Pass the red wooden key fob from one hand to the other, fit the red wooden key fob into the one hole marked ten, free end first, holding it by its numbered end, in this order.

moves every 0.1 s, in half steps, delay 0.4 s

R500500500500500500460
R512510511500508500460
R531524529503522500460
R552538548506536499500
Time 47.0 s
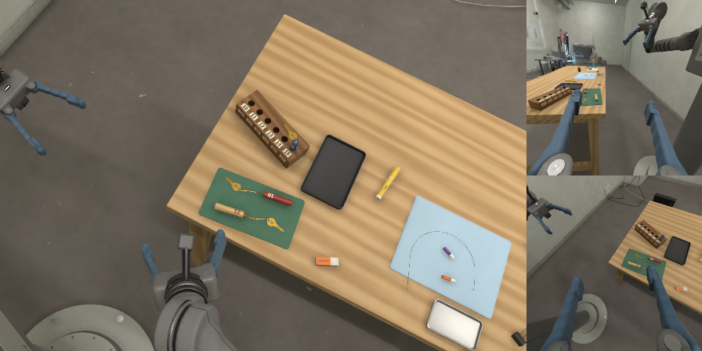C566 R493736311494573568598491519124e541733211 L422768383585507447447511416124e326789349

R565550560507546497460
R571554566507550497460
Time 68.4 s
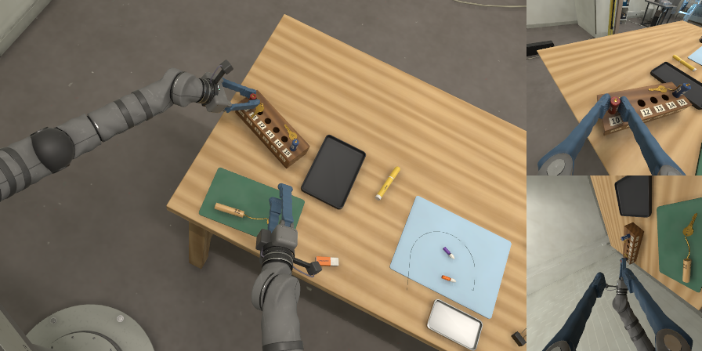C566 R545768350511535593474591468036e539741206 L535807435579555526531500405016e417765368

L468500490
L441496483
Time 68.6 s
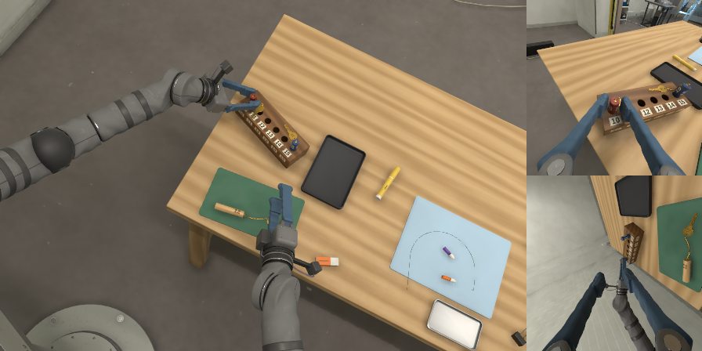C566 R545768350511535593474591468036e539741206 L535807435579555526531500405035e417765368

L416484473
L407464469
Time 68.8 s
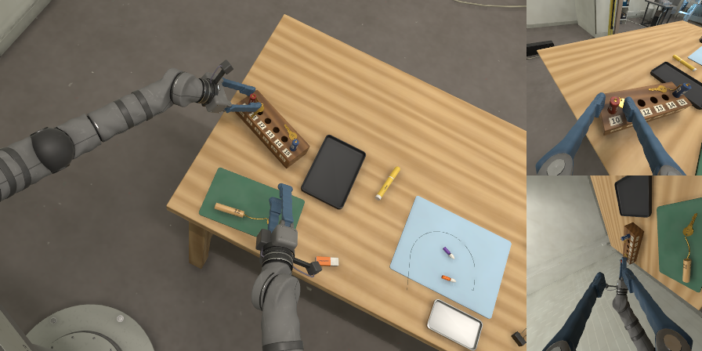C566 R545768350511535593474591468036e539741206 L535807435579555526531500405036e417765368

L405446465
L417436469
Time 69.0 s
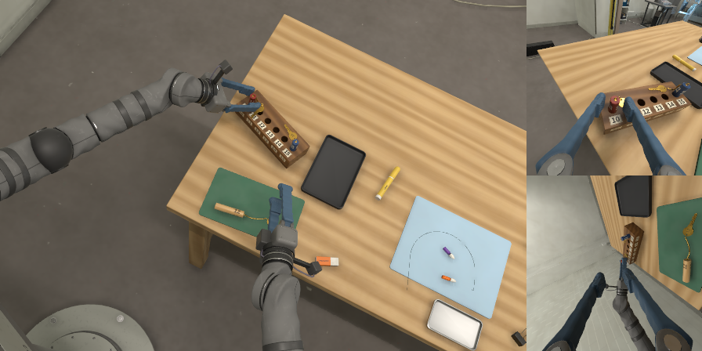C566 R545768350511535593474591468036e539741206 L534807435579555526532500405036e415766369

L432434475
L454444482
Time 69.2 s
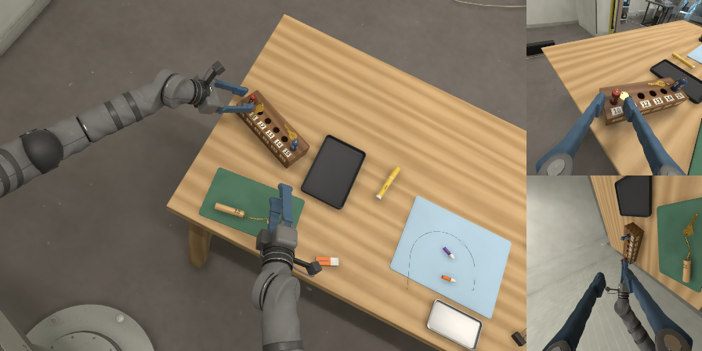C566 R545768350511535593474591468036e539741206 L528807434579555527532500405036e407771370

L472464491
hold
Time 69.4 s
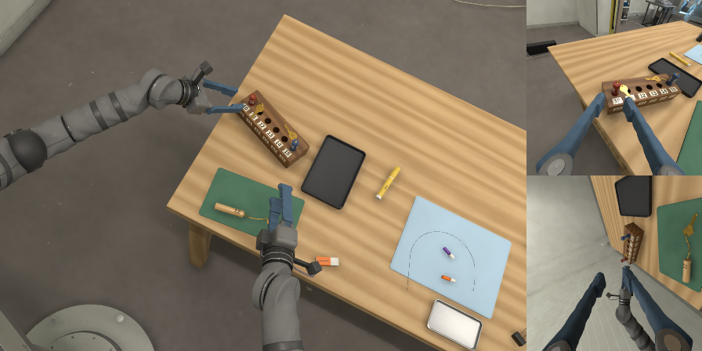C566 R545768350511535593474591468036e539741206 L521803431579555527532501405036e397776372

L497494498
hold
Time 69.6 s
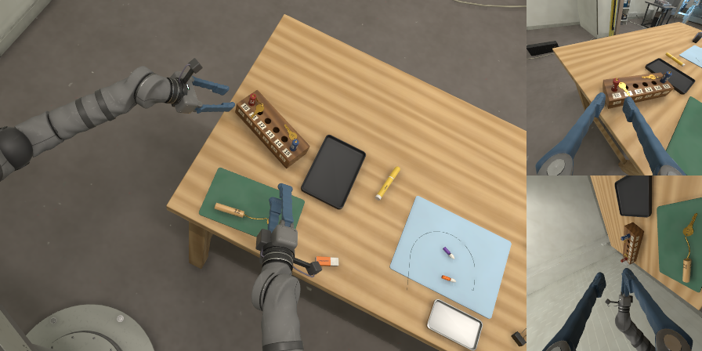C566 R545768350511535593474591468036e539741206 L515798429579555527532500405036e390777374

hold
hold
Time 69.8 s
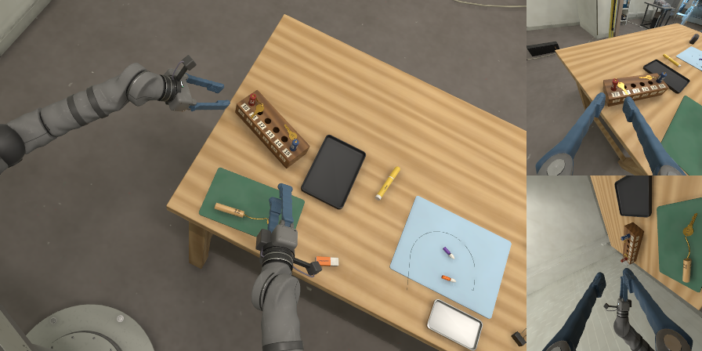C566 R545768350511535593474591468036e539741206 L512794428579555527532500405036e386776375

hold
hold
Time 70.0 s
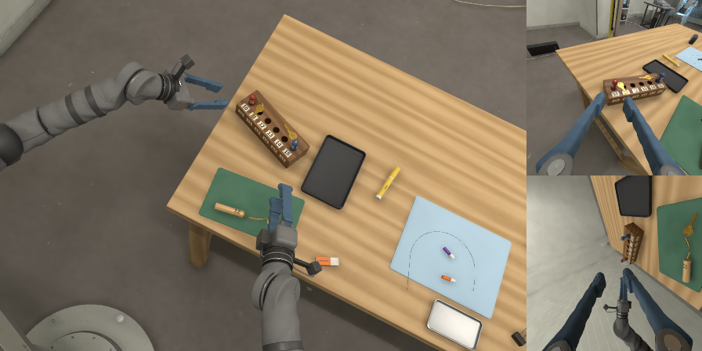C566 R545768350511535593474591468036e539741206 L511793427579555527532500405036e386776375

hold
hold
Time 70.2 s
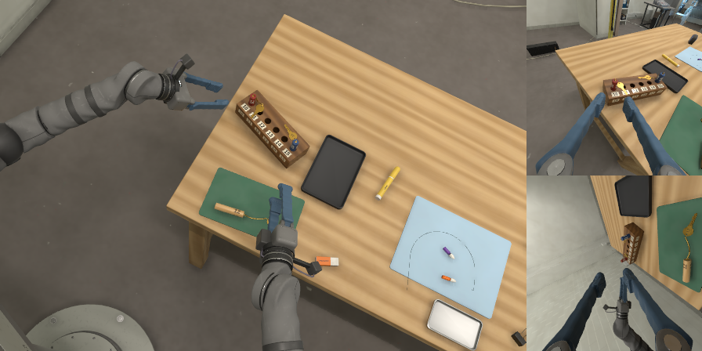C566 R545768350511535593474591468036e539741206 L511793427579555526531500405036e386776375

hold
hold
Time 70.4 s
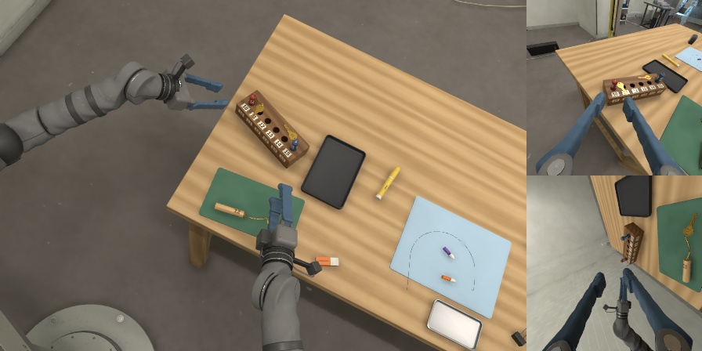C566 R545768350511535593474591468036e539741206 L511793427579555526531500405036e386776375

hold
hold
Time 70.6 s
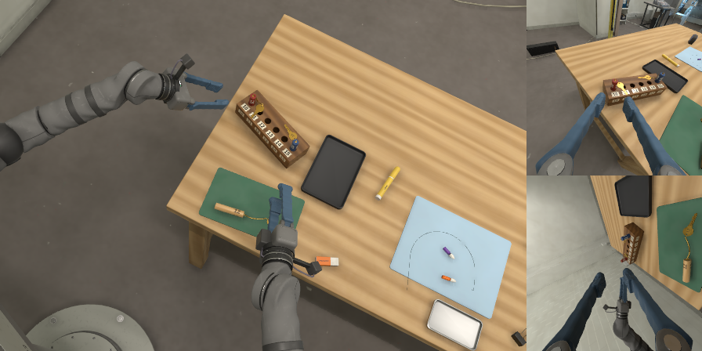C566 R545768350511535593474591468036e539741206 L511793427579555526531500405036e386776375

hold
hold
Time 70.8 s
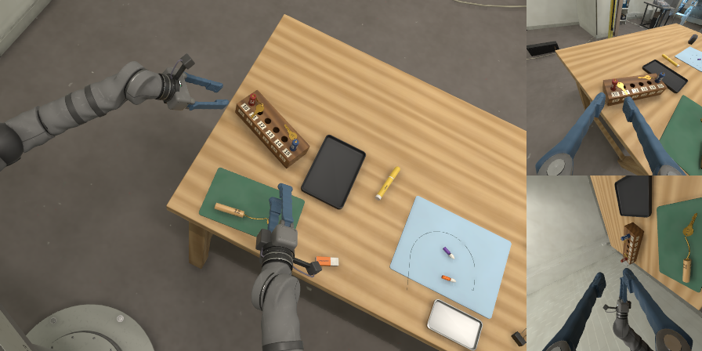C566 R545768350511535593474591468036e539741206 L511793427579555526531500405036e386776375

done
